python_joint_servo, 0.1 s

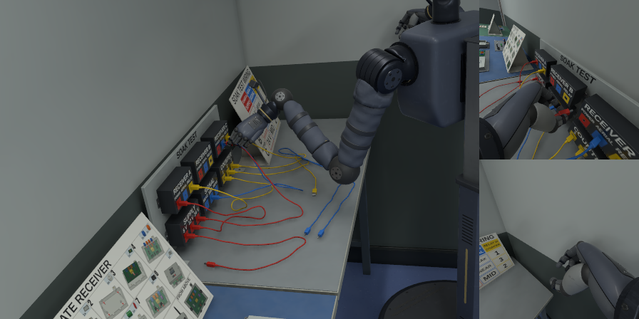R joints 30 28 11 128 40 -95 50, 535 -276 383, 41 52 -75, 89 -40 21, 13, tips 15 27 124, 15 66 126, 6 44 74, -10 40 66, -22 39 59. L joints 12 13 15 115 -40 -95 103, 479 522 213, 61 38 -70, 50 -87 -4, 1, tips 17 -35 124, 16 -57 126, 7 -45 62, -10 -43 55, -22 -42 51. Torso joints 758. Base. Camera -1081 1211 953, 82 -37 -43, -47 -87 -15
right.servo_j([0.519, 0.496, 0.200, 2.240, 0.699, -1.666, 0.875])
right.gripper.move(0.013)
right.move_thumb(0.015, 0.027, 0.124)
right.move_index(0.015, 0.066, 0.126)
right.move_middle(0.006, 0.044, 0.074)
right.move_ring(-0.010, 0.040, 0.066)
right.move_little(-0.022, 0.039, 0.059)
left.servo_j([0.218, 0.231, 0.262, 2.007, -0.690, -1.665, 1.797])
left.gripper.move(0.001)
left.move_thumb(0.017, -0.035, 0.124)
left.move_index(0.016, -0.057, 0.126)
left.move_middle(0.007, -0.045, 0.062)
left.move_ring(-0.010, -0.043, 0.055)
left.move_little(-0.022, -0.042, 0.051)
torso.move(0.758)
base.move(0.000, 0.000, 0.000)

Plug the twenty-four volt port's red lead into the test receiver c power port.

right.servo_j([0.519, 0.497, 0.202, 2.240, 0.701, -1.667, 0.875])
right.move_index(0.015, 0.067, 0.125)
right.move_middle(0.007, 0.044, 0.074)
right.move_little(-0.021, 0.039, 0.059)
left.servo_j([0.363, 0.196, 0.209, 1.883, -0.824, -1.797, 1.856])
left.gripper.move(0.000)
left.move_thumb(0.019, -0.046, 0.121)
left.move_index(0.018, -0.044, 0.121)
left.move_middle(0.007, -0.045, 0.063)
left.move_ring(-0.010, -0.044, 0.055)
left.move_little(-0.021, -0.041, 0.051)
